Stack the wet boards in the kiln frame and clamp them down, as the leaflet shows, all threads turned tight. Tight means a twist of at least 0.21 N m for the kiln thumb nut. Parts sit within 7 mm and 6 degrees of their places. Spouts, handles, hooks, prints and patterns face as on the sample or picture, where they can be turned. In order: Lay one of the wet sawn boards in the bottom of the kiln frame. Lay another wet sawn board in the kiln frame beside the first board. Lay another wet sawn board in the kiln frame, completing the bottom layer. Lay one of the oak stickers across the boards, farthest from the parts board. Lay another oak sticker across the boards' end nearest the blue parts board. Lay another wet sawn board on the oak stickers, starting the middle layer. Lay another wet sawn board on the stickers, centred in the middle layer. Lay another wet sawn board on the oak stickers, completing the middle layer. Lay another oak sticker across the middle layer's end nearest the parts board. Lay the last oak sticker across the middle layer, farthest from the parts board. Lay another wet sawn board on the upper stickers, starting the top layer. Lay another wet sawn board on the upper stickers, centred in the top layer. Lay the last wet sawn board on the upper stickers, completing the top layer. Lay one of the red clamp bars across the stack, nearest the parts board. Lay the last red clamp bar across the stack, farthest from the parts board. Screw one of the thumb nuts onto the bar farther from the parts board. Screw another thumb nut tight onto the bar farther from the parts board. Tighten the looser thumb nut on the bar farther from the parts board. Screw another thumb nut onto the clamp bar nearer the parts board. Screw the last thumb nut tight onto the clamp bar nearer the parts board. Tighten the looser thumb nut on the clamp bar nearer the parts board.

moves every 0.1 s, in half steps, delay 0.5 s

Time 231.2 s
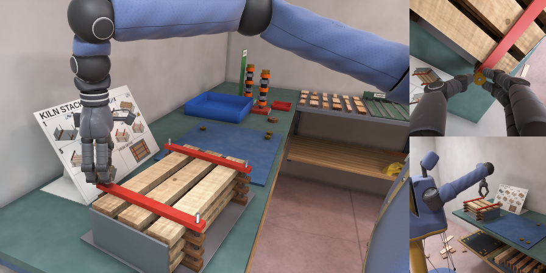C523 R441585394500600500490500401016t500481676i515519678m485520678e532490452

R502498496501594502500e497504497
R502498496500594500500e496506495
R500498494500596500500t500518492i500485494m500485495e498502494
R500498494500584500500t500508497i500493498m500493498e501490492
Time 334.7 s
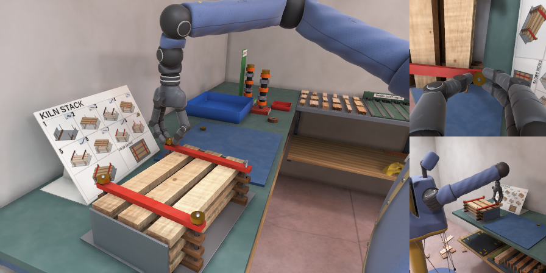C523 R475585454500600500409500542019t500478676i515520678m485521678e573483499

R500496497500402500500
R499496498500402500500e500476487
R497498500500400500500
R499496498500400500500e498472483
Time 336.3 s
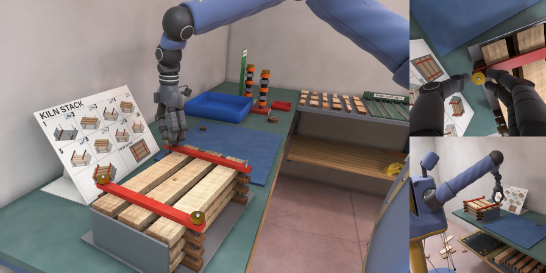C523 R474585455500600500575500433031t500473676i515526678m485526678e574459485

R500496494500396500500
R500496494500396500500
R502498496500394500500
R503498497500392500500e493470456
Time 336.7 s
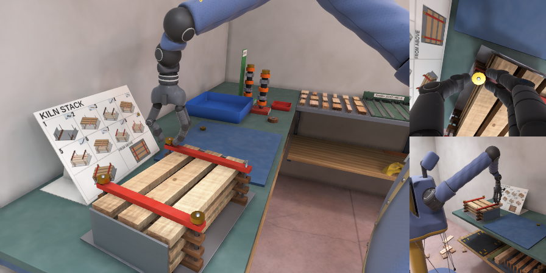C523 R474585454500600500600500505031t500473676i515526678m485526678e574452478

R503496497500392500500
R503496495500390500500
R502496496500394500500t500503500i500496500m500497500
R503496497500414500500t500509500i500490500m500490500e495494488
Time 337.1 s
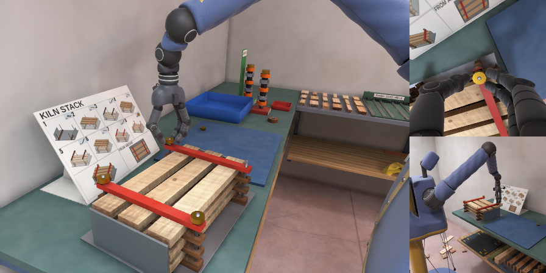C523 R474585454500600500568500574031t500473676i515526678m485526678e573444469

R503498497500438500500t500505499i500497499m500497499e500512518
R502500499498466501500t500502500i500500501m500498500
Rt500501500i500497500m500499500
Rt500510497i500491498m500492498
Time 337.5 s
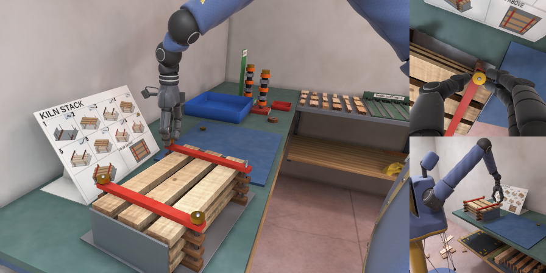C523 R474585454500600501493499600031t500473676i515526678m485526678e572437459

Rt500518493i500484495m500486496
Rt500521491i500483493m500483494
Rm500483494
R500496497500512500500t500515494i500487495m500487495e496516520
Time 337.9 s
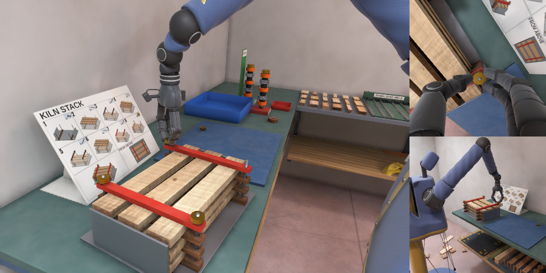C523 R475585454500600500455500590021t500478676i515523678m485522677e573438461

R499496496500534500500t500513495i500489496m500488496
R499496496500562500500
R499498496500588500500
R499498496500602500500t500516493i500487495m500487495
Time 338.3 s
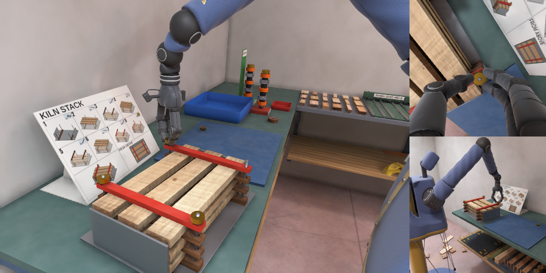C523 R475585454500600500456500590016t500481676i515520678m485520677e573438461

R497496497500606500500t500518493i500485495m500485495
R497498497500606500500t500520491i500483494m500483494
R497498497502604499500
R499498498502604499500
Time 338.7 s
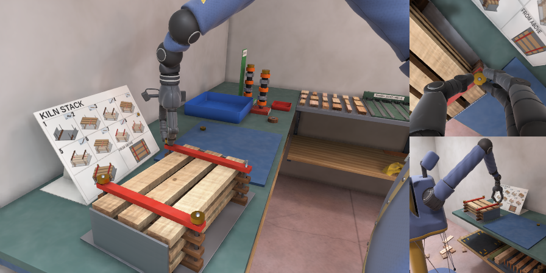C523 R474585454500600500487500599016t500481676i515520678m485520678e573443468

R499498498500604500500i500484494e496540532
R500498500500604500500
R502498499500604500500
R502498499500604500500
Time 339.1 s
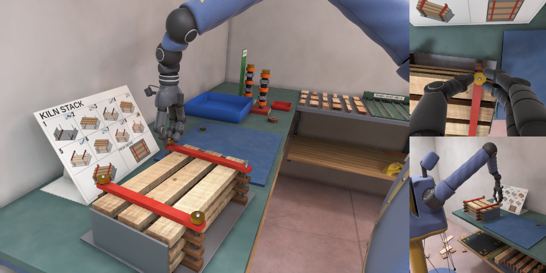C523 R474585454500600500561500579015t500481676i515519678m485519677e573451477

R502498499500604500500e497538527
R502498499500604500500
R503498497502602499500
R503498497500600500500e496534520
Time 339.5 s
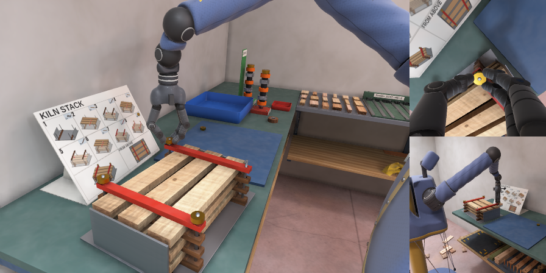C523 R473585454500600500599500514015t500481676i515519678m485519677e573459484

R503498497500598500500
R503498497500598500500
R503498497500600500500
R505498496500600500500e495532515
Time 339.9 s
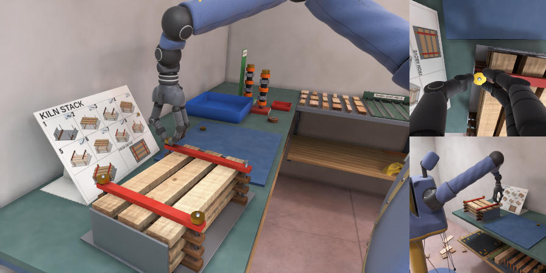C523 R474585455500600500581500441015t500481676i515519678m485519677e573466490

R503498495500600500500
R503498495502598499500
R503498495500598500500e494530511
R503498495500598500500
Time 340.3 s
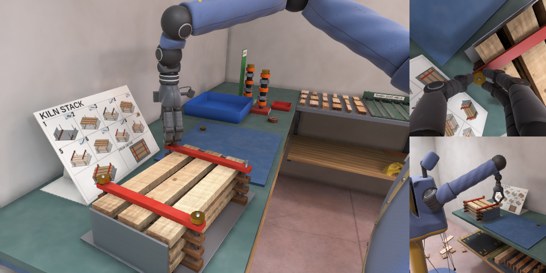C523 R474585455500600500521500402015t500481676i515519678m485519677e574473495

R503498495500598500500
R502498493500594500500e494526508
R502498493500590500500
R502498493500590500500e494508500
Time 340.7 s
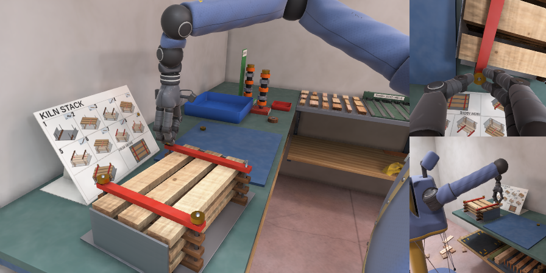C523 R475585455500600500449500414015t500481676i515519678m485519677e574479498

R500498494500596500500
R499498493500592500500t500512495i500491496m500490496e496504498
R500498494500576500500t500502499i500498499m500498499e498492494
R500498494500544500500t500499500i500501500m500501500
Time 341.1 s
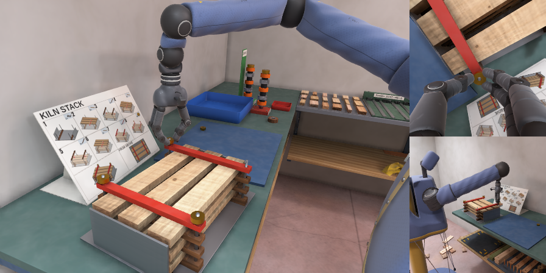C523 R475585455500600500405500468015t500481676i515519678m485519678e573484500

R500498497500496500500t500498500i500502500m500502500
R499498498500452500500t500496500i500503500m500503500
R499498498500422500500t500495500i500505500m500505500
R499498498500406500500t500494500i500505500m500505500
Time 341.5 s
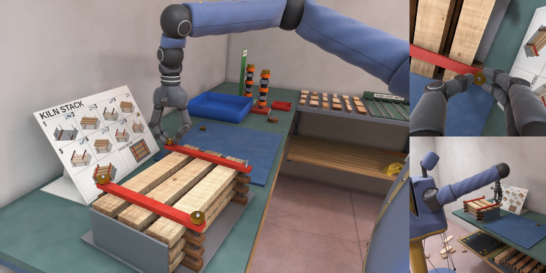C523 R475585454500600500406500534016t500481676i515519678m485519678e573483499

R500496500502402499500i500503500
R500496500502402499500m500501500e500476487
R500498497500402500500
R499498498500400500500e501474486
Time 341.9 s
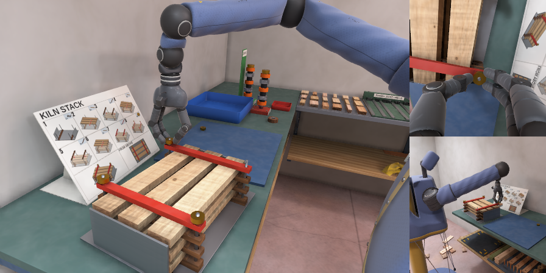C523 R475585454500600500403500522023t500477676i515522678m485523678e573481498

R499498498500400500500
R499496498500402500500t500500501
R499496498500402500500e498474483
R499496498500400500500
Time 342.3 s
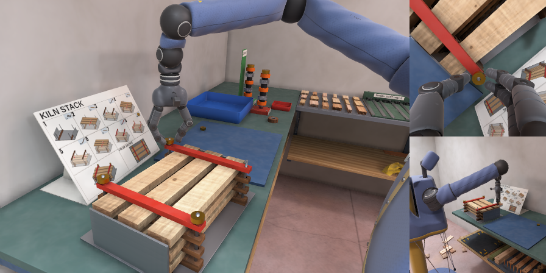C523 R475585455500600501412500452031t500472676i515526678m485526678e573476496

R499496496500400500500
R499498496500402500500e496474480
R497498497500402500500
R497496497501400502500
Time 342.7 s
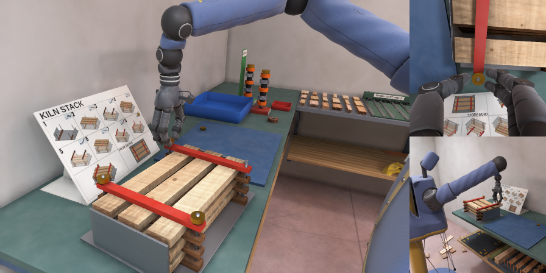C523 R474585455500600500467500406031t500472676i515526678m485526678e574470493

R499496496501396502500e498470473
R500496494500396500500
R500496494500396500500e494468468
R502498496500396500500
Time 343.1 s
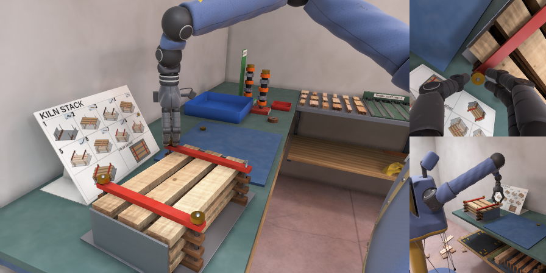C523 R474585455500600500539500408031t500472677i515526678m485526678e574463488

R502496496500398500500
R502498496500398500500e494470466
R499496496501396502500
R500496494501394502500
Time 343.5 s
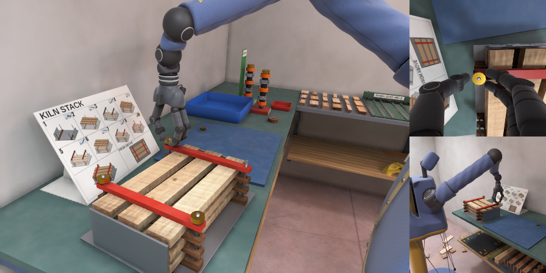C523 R474585455500600500592500461031t500472677i515526678m485526678e574456482

R503496495500394500500
R505498496500392500500e493472458
R503498497500392500500
R502496496500392500500
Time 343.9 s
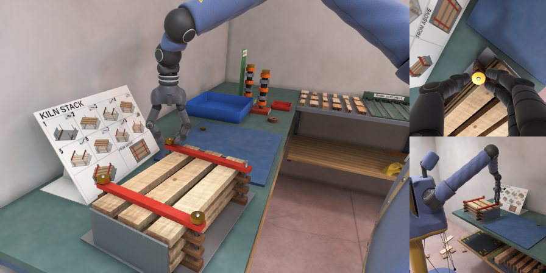C523 R474585454500600500593500537031t500472677i515526678m485526678e573448474

R503496497500392500500t500502500i500498500m500499500
R503496497500408500500t500506500i500490500m500491500e493488474
R503498497500430500500i500495500m500490500e497506505
R502498499500458500500t500506500i500495500m500496500e499514520
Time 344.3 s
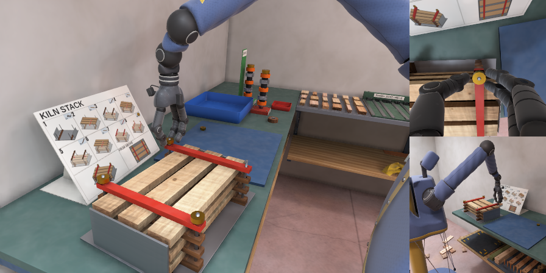C523 R474585454500600501538500592031t500472677i515526678m485526678e573441465

R500498497500482500500t500506500i500501500m500501500
Rt500504499i500496499m500497499
R500498494t500511495i500490497m500491497
R500498497500502500500t500517492i500483494m500484494
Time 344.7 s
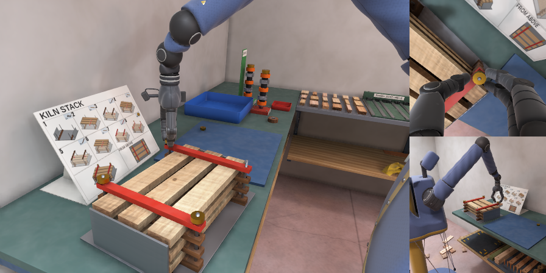C523 R475585454500600501468499595024t500475677i515522678m485523678e572437460

R499498496500518500500t500520491i500481493m500481493e498520525
R499498496500540500500
R499498496500568500500t500518492i500483494m500483494
R498498494500594500500t500519492m500483494
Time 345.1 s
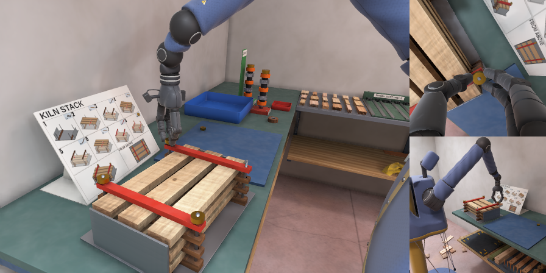C523 R475585454500600501455499589019t500479677i515522679m485521678e572438461

R498498494500604500500m500484494
R497498497500606500500t500520491i500482493m500483493
R497498497500606500500
R497498497500604500500e497540537
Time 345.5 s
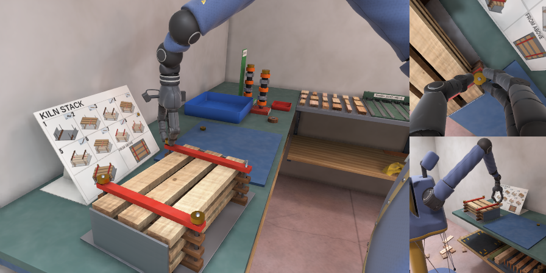C523 R475585454500600500474499597016t500481676i515519678m485519677e573442466

R499498498500602500500
R499498498500604500500
R499498498500604500500e496540532
R500498500500604500500
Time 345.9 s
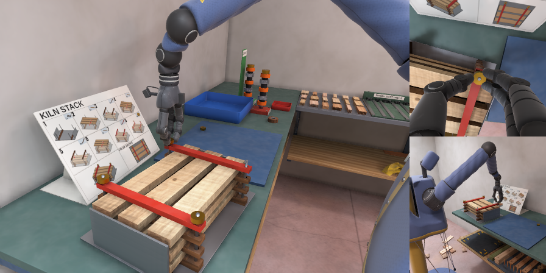C523 R474585454500600501548500588015t500481676i515519678m485519677e573450476

R500498500500604500500
R502498499500604500500e498540528
R502498499501604502500
R502498499500602500500
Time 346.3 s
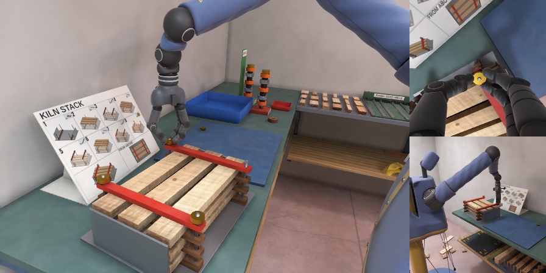C523 R473585454500600500596500529015t500481676i515519678m485518677e573457483

R502498499500600500500e495536522
R503498497500598500500
R503498497500598500500
R503498497500600500500e496534517
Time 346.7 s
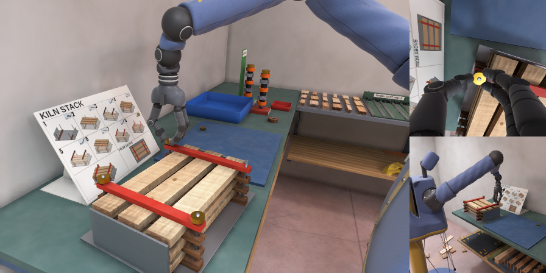C523 R474585455500600500589500455015t500481676i515519678m485518677e574465489

R503498497500600500500
R505498496500598500500
R505498496500598500500e496530514
R503498495500598500500
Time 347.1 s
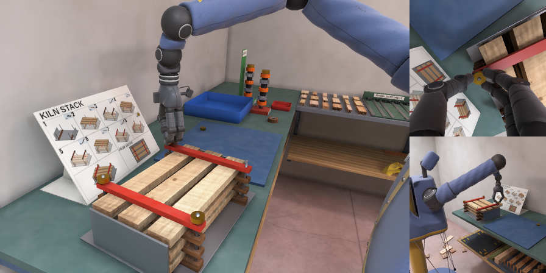C523 R474585455500600500535500406015t500480676i515519678m485518677e574472494

R503498495502598499500
R503498495500598500500e494526508
R502498493500594500500
R502498493500588500500e495516504
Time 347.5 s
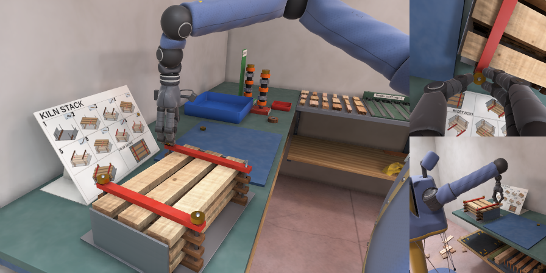C523 R474585455499600500471500404015t500480676i515519678m485518677e574477497

R502498493500590500500e496510501
R502498493500596500500
R502498493500590500500t500510496i500491497m500491497e497506500
R500498494500572500500t500499500i500499500m500499500e498492494
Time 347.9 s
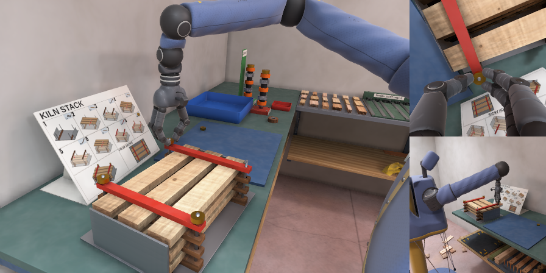C523 R475585455500600500410500456015t500480676i515519678m485518677e573483499

Rt500498500i500501500m500501500
R502498496500488500500t500497500i500503500m500502500
R500500497500444500500t500497500i500504500m500503500
R499498498500416500500t500495500i500505500m500505500
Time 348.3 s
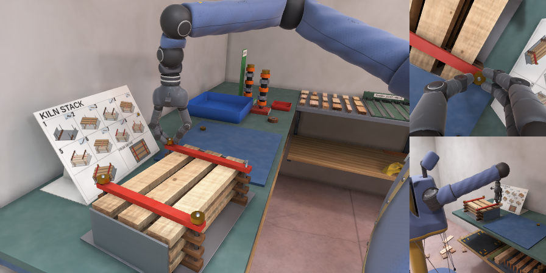C523 R475585455500600500403500522015t500481676i515519678m485518677e573484500

R499498498500404500500i500505500m500506500
R499496498502400499500i500503500m500505500e498480489
R500496500502402499500m500502500
R499496498500402500500t500499500e501472486
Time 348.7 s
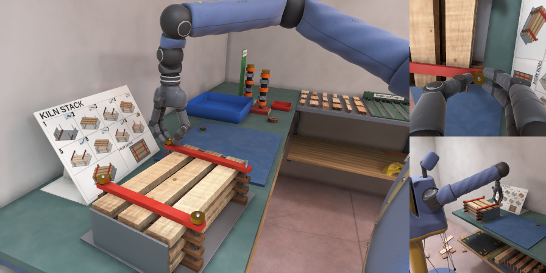C523 R475585454500600500406500534021t500478676i515521678m485521678e573482499

R500498500500402500500m500499500
R499498498500400500500
R499498498500400500500e497476484
R499496498500402500500
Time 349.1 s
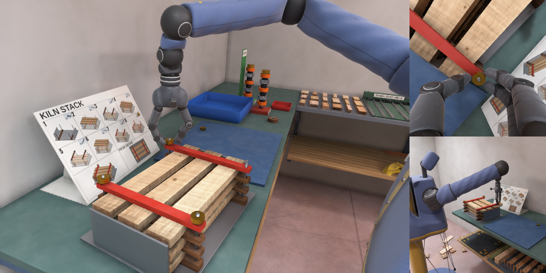C523 R475585455500600500403500474030t500473676i515526678m485526678e573479497

R499496496500402500500
R497496497500402500500e497472479
R497498497500402500500
R499496496500400500500
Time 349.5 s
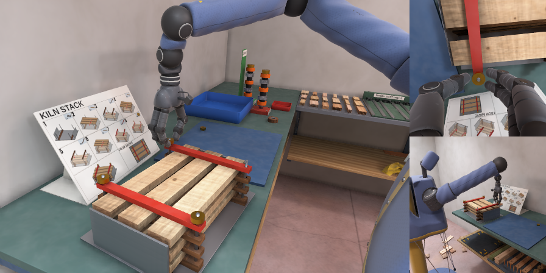C523 R474585455500600500454500411031t500472676i515526678m485526678e574471493

R500498497501398502500e498470476
R499496496501396502500
R500496494500398500500
R500496494500396500500e495470470
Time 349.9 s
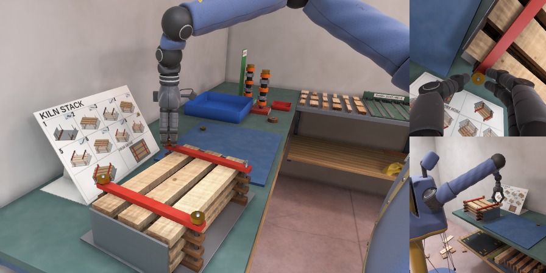C523 R474585455500600500525500403031t500472676i515526678m485526678e574465489

R502498496500396500500
R500496494500398500500
R500498494500398500500e494470466
R499496496501396502500
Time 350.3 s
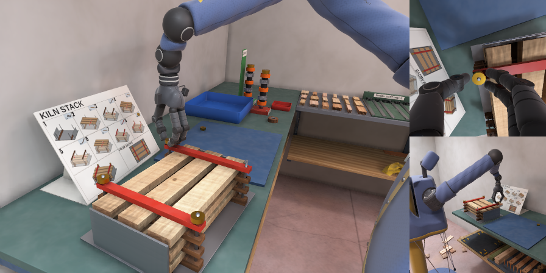C523 R474585455500600500585500448031t500472676i515526678m485526678e573458483

R502496496500394500500
R503496495500392500500
R503498495500392500500e493470458
R503498497500392500500
